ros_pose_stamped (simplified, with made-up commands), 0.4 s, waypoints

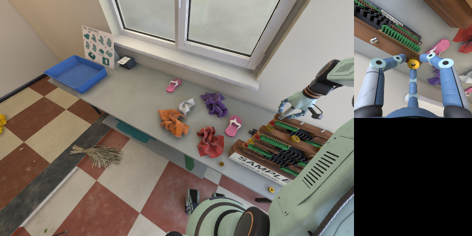R 476 -279 251, -1 0 -100, 30 95 -1, 34, tips 0 -25 147, 22 13 147, -22 13 146. Base. Camera 42 220 774, 54 8 -84, 14 -99 0
pose: {position: {x: 0.4760, y: -0.2788, z: 0.2508}, orientation: {x: -0.154, y: -0.988, z: 0.002, w: 0.004}}
gripper: {position: 0.0341}
thumb: {thumb_x: 0.0000, thumb_y: -0.0250, thumb_z: 0.1465}
index: {index_x: 0.0217, index_y: 0.0126, index_z: 0.1465}
middle: {middle_x: -0.0215, middle_y: 0.0128, middle_z: 0.1462}
base: {forward: 0.0000, left: 0.0000, turn_left: 0.000}

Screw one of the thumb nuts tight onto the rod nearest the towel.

pose: {position: {x: 0.4759, y: -0.2792, z: 0.2508}, orientation: {x: 0.311, y: -0.950, z: 0.001, w: 0.004}}
gripper: {position: 0.0278}
thumb: {thumb_x: 0.0000, thumb_y: -0.0214, thumb_z: 0.1455}
index: {index_x: 0.0173, index_y: 0.0099, index_z: 0.1451}
middle: {middle_x: -0.0183, middle_y: 0.0106, middle_z: 0.1452}
